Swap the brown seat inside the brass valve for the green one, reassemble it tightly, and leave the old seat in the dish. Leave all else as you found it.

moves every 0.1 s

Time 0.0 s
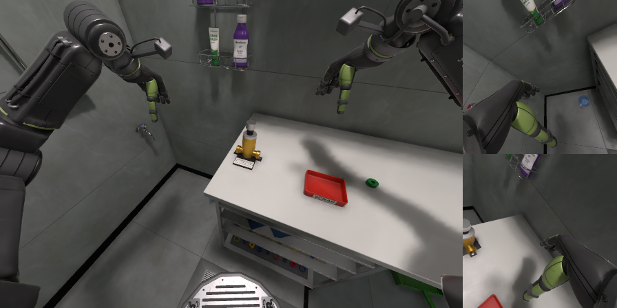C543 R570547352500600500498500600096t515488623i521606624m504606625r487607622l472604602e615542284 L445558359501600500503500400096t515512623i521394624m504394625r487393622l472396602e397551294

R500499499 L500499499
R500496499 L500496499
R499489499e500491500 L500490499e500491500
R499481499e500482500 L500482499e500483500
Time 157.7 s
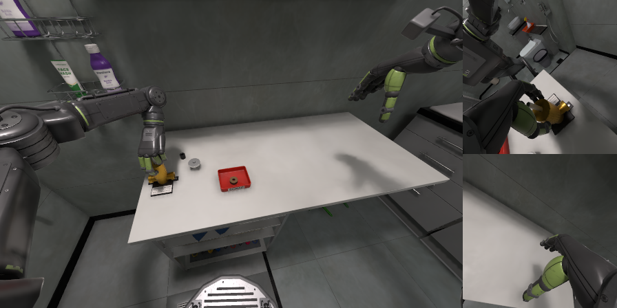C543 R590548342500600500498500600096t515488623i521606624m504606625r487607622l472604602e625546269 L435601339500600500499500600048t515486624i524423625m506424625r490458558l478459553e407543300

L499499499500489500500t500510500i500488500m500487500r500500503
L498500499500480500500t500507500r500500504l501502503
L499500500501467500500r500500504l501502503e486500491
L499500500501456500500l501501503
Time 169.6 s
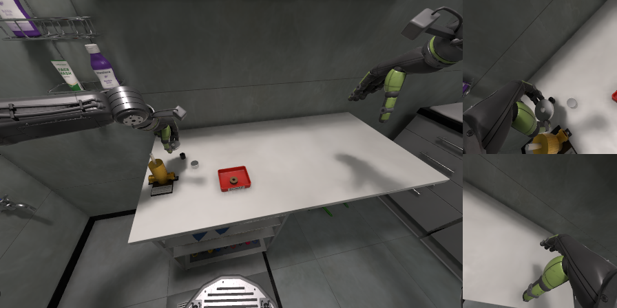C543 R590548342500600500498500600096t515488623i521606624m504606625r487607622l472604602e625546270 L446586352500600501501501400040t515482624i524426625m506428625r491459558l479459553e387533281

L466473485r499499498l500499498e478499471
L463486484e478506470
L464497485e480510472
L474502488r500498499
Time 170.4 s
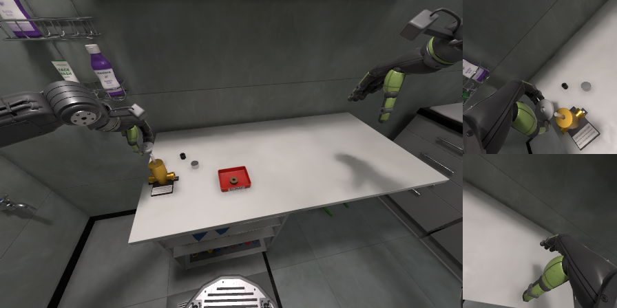C543 R590548342500600500498500600096t515488623i521606624m504606625r487607622l472604602e625546270 L428583345500600500501500400040t515482624i524426625m506428625r490457555l478458551e375537264

hold
hold
L504499494
L509500490
L510501490
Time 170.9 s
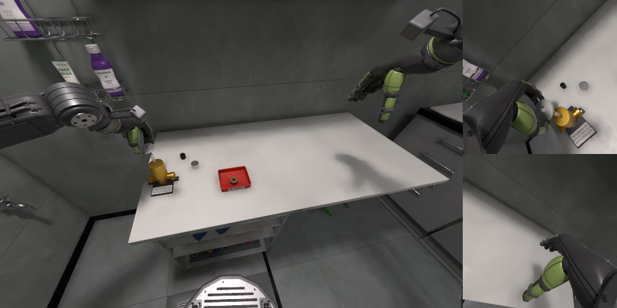C543 R590548342500600500498500600096t515488623i521606624m504606625r487607622l472604602e625546270 L430583343500600500501500400040t515482624i524426625m506428625r490457555l478458551e375537264

L508501492
L504502495
L501503497
L500503498
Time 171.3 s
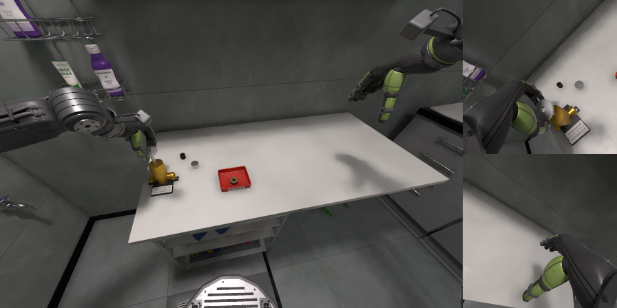C543 R590548342500600500498500600096t515488623i521606624m504606625r487607622l472604602e625546270 L432585341500600500501500400040t515482624i524426625m506428625r490457555l478458551e375537265

L500504499
L500505499
L500506498
L500504498
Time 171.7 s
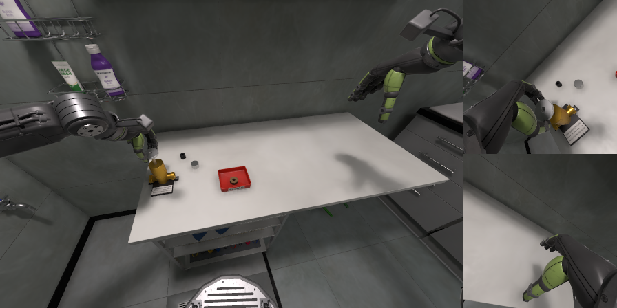C543 R590548342500600500498500600096t515488623i521606624m504606625r487607622l472604602e625546270 L433587340500600500501500400040t515482624i524426625m506428625r490457555l478458551e375538265

hold
hold
hold
L500504499
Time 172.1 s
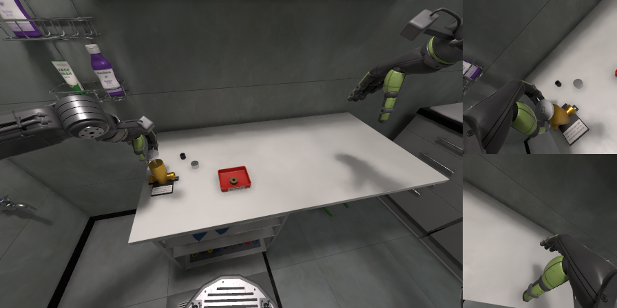C543 R590548342500600500498500600096t515488623i521606624m504606625r487607622l472604602e625546270 L433588340500600500501500400040t515482624i524426625m506428625r490457555l478458551e375538265

L500511499
L500517499
L499518499
L500514499
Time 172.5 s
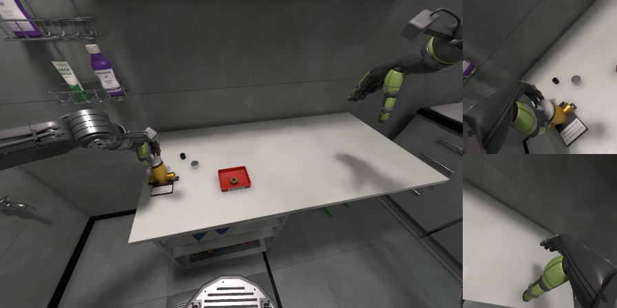C543 R590548342500600500498500600096t515488623i521606624m504606625r487607622l472604602e625546270 L433596340500600500501500400040t515482624i524426625m506428625r490457555l478458551e375541266

L500508499
L500503499
hold
hold
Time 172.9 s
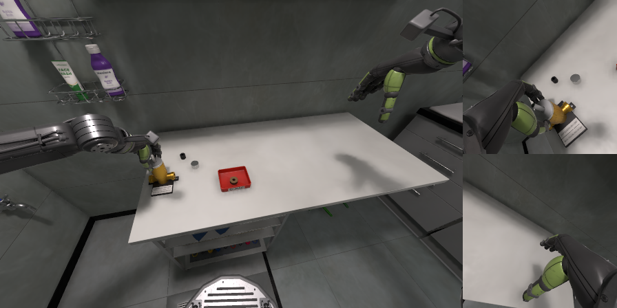C543 R590548342500600500498500600096t515488623i521606624m504606625r487607622l472604602e625546270 L433597341500600500501500400040t515482624i524426625m506428625r490457555l478458551e375542266

L500499499500498500500t501489498i499506499m500505499
L500499499500496500500t500496500i500502500m500502500
L500498499500496500500t500501500i500499500m500499500
L500497499t500503500i500497500m500497500e501495500
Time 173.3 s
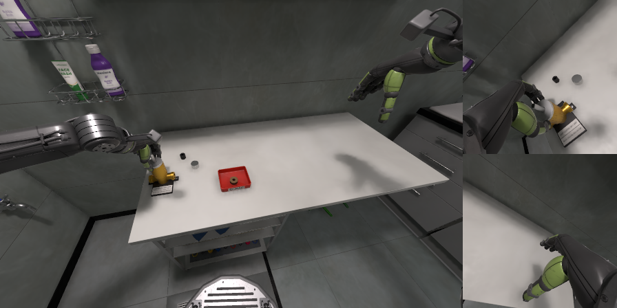C543 R590548342500600500498500600096t515488623i521606624m504606625r487607622l472604602e625546270 L433597340500600500506500400043t515484625i524425626m506427625r490457555l478458551e375541267

L500493499t500505500i500495500m500495500
L500487499t500514500i500486500m500484500r500502504l500502504
L500483500t500510500i500489500m500487500r500501503l500501503
L500481503r500502507l501502506
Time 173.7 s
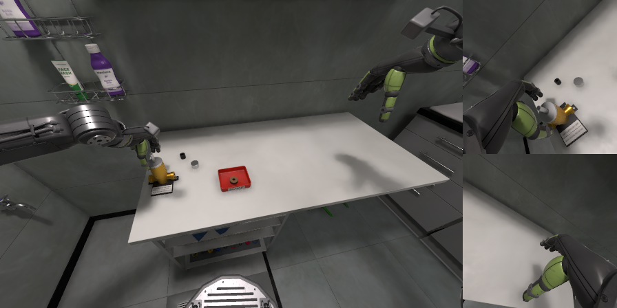C543 R590547342500600500498500600096t515488623i521606624m504606625r487607622l472604602e625546270 L433591341500600500506500400067t515495625i524412626m506413625r490458559l478459554e376539266

L504477510r500501504l500500503
L507474518500501500500l500500503
L511483527r500500502l500500502
L513497534500501500500t500499500r500500502e520491527
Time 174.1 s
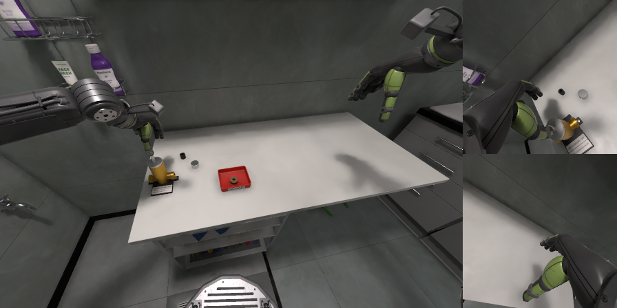C543 R590547342500600500498500600096t515488623i521606624m504606625r487607622l472604602e625546270 L437584351500600500505500400069t515496624i524412626m506412625r490459563l478460558e380534272

L513516533500501500500r500500502e519498527
L511530529501501500500r500500502l501500501e517507525
L509540525501502500500e515514523
L509543522e515517522
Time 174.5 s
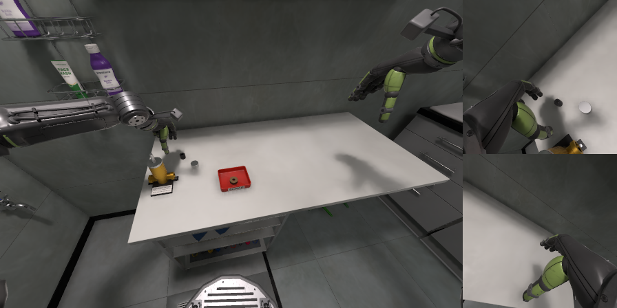C543 R590548342500600500498500600096t515488623i521606624m504606625r487607622l472604602e625546269 L442597363499600500503500400068t515495624i524412626m506412625r490459565l479460559e388536283

L508542521l500501501e515518521
L507539519501501499500e515518519
L506529514
L503519508
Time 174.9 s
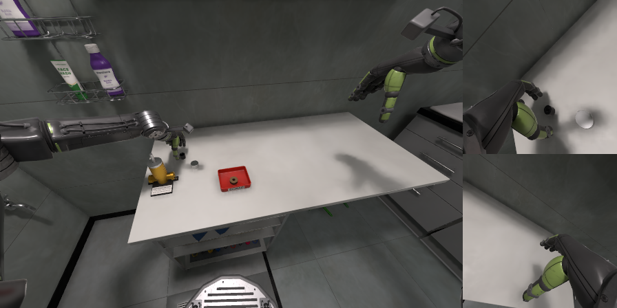C543 R590548342500600500498500600096t515488623i521606624m504606625r487607622l472604602e625546269 L445612371500600500502500400068t515495624i524412626m506412625r490459566l479461560e395543291

L501508504
L500502500500500500500
hold
hold
L499505499t500494500i500505500m500506500
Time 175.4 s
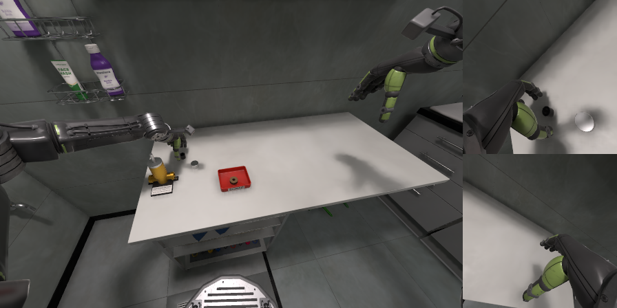C543 R590548342500600500498500600096t515488623i521606624m504606625r487607622l472604602e625546269 L445614372500600500502500400068t515495624i524412626m506412625r490459566l479461560e396545292

L499510499t500488500i500511500m500512500
L499512499i500511500m500512500
L499511500t500489500i500512500m500512500
L499507499t500490500i500512500m500512500
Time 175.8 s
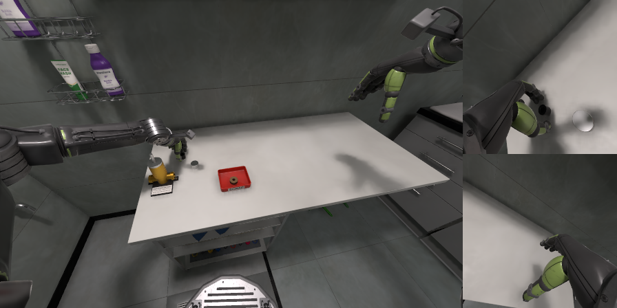C543 R590548342500600500498500600096t515488623i521606624m504606625r487607622l472604602e625546269 L445618372500600500502500400046t515484625i524422626m506424625r490459566l479461560e396547293

Lt500491500i500513500m500512500
L499499499t500490500i500513500m500512500
Lt500489500i500507500m500506500
Lt500498499i500502499m500501499
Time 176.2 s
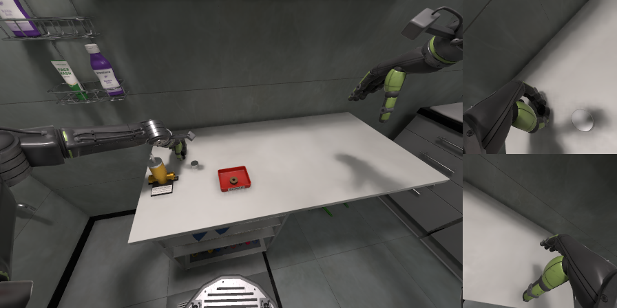C543 R590548342500600500498500600096t515488623i521606624m504606625r487607622l472604602e625546269 L445620372500600500502500400018t515472625i524438626m506439626r490459566l479461560e396548293

Lt501496498i499504498m500502498l500500499
Lt501493497i499507498m500505498r500500497l501500497
L499498499t501490497i499507498
L499494499r500500497l501499497
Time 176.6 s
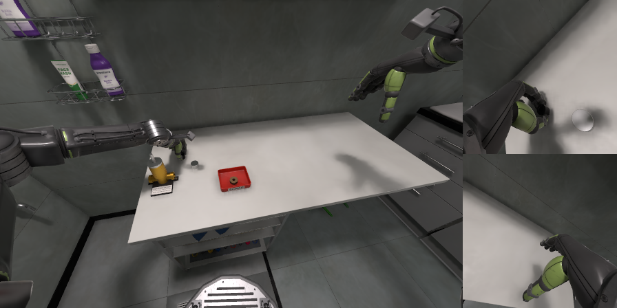C543 R590548342500600500498500600096t515488623i521606624m504606625r487607622l472604602e625546269 L445620372500600500502500400016t515471624i524439625m507440624r490459563l479461557e396548293

L499488498t501494499i499505499m499502500r500500497l501499497
L498478495m499502499
L495468490r500500497l500500498e492482490
L493459484r500500497l500500498
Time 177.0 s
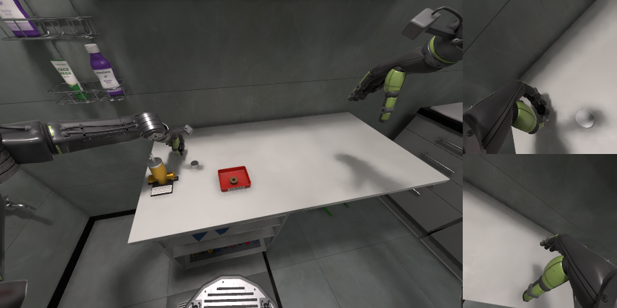C543 R590548342500600500498500600096t515488623i521606624m504606625r487607622l472604602e625546269 L444611370500600500502500400016t515471624i524439626m506441624r490459560l479460554e393543290

L490457478
L488456476
L488457475t502491498i499506498m500503499r499499498l500499499
L488460474t502490498
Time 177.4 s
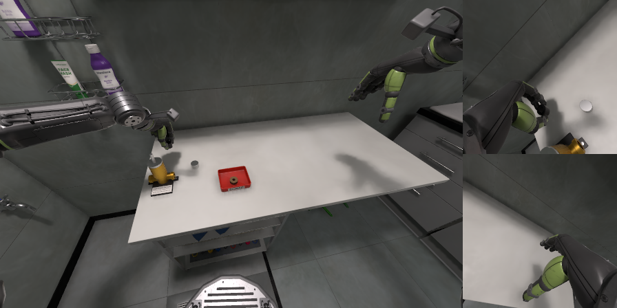C543 R590548342500600500498500600096t515488623i521606624m504606625r487607622l472604602e625546269 L440594362500600501502501400016t515471624i524439626m506441624r490460558l479460553e386536281

L487464472i498507498l500499499e485489475
L485473468r500499499l500499499e484493473
L485485467
L488495474r500498499
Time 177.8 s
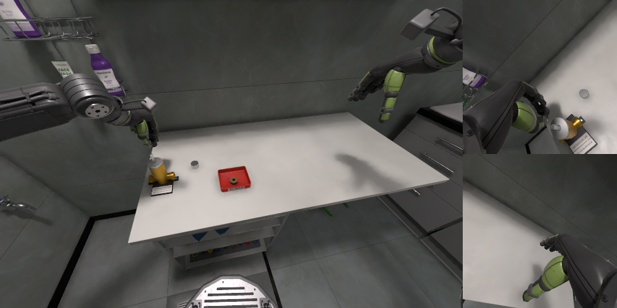C543 R590548342500600500498500600096t515488623i521606624m504606625r487607622l472604602e625546270 L433581347500600500501500400016t515471624i523439626m506441624r490458556l478459551e378534269

L492500482
L496501491t501492498i499506498
Lt501494498m500502499
hold
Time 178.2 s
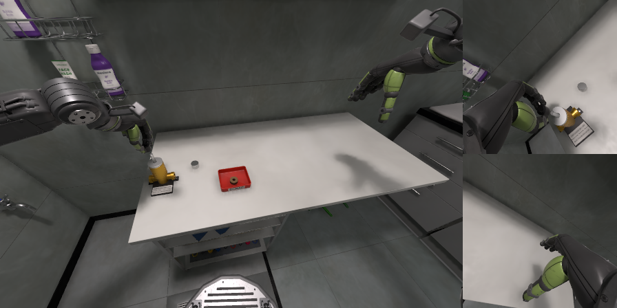C543 R590548342500600500498500600096t515488623i521606624m504606625r487607622l472604602e625546270 L431581342500600500501500400016t515471624i523439626m506441624r490457556l478458551e376536265

Li499505498
Lm500501500
L502499497500500499500
L504500495500500498500
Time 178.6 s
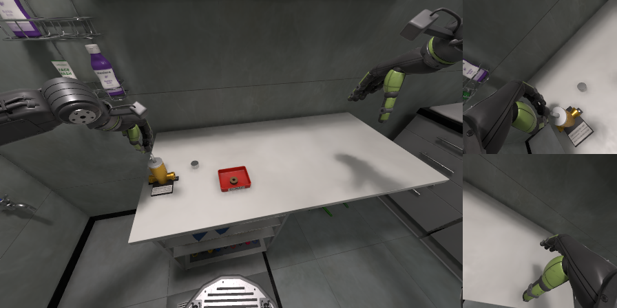C543 R590548342500600500498500600096t515488623i521606624m504606625r487607622l472604602e625546270 L432581342501600500501500400017t515472624i523439625m506441625r490457556l478458551e376536265

L504501495
L504502496500500499500
L502502498500500499500
L501502499
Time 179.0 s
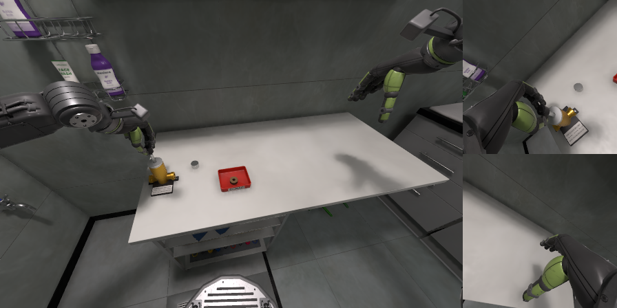C543 R590548342500600500498500600096t515488623i521606624m504606625r487607622l472604602e625546270 L433582341503600500501500400017t515472624i523439625m506441625r490457556l478458551e375536265

L500503499
L500504498
L499506498
L499507499
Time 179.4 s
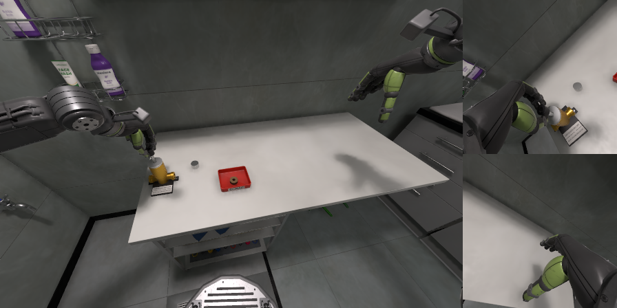C543 R590548342500600500498500600096t515488623i521606624m504606625r487607622l472604602e625546270 L433585341503600500501500400017t515472624i523439625m506441625r490457556l478458551e375537265

Lt500494499i500505499m500502499
L500500499
hold
hold
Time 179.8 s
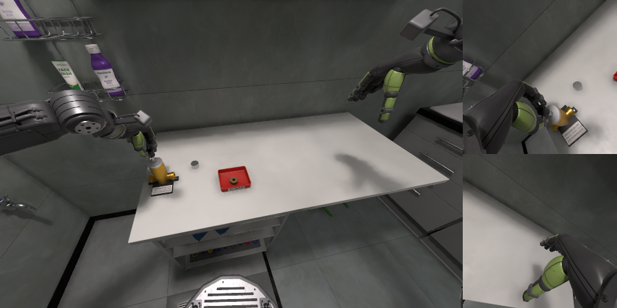C543 R590548342500600500498500600096t515488623i521606624m504606625r487607622l472604602e625546270 L433586341503600500502500400016t514472624i524439626m506441624r490457556l478458551e375538265

L500504499
L500509499
L500513499
L500514498
